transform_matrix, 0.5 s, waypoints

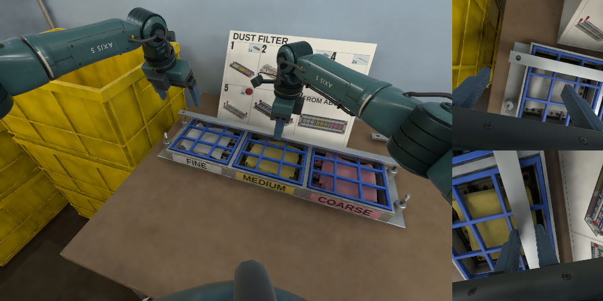R 617 -92 72, -1 0 -100, 96 -26 -1, 22. L 655 194 144, 33 -10 -94, -26 -96 1, 100. Base. Head 6 43. Camera 112 8 462, 73 7 -68, 10 -100 0
right matrix: 0.263 0.965 -0.005 0.617 0.965 -0.263 0.005 -0.092 0.003 -0.006 -1.000 0.072; gripper: 0.022
left matrix: 0.907 -0.265 0.328 0.655 -0.246 -0.964 -0.099 0.194 0.343 0.009 -0.939 0.144; gripper: 0.100
base: 0.000 0.000 0.000
head: 0.099 0.751

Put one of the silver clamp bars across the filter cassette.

right matrix: 0.263 0.965 -0.005 0.616 0.965 -0.263 0.004 -0.092 0.003 -0.006 -1.000 0.065; gripper: 0.009
left matrix: 0.907 -0.265 0.329 0.655 -0.246 -0.964 -0.099 0.194 0.343 0.009 -0.939 0.145
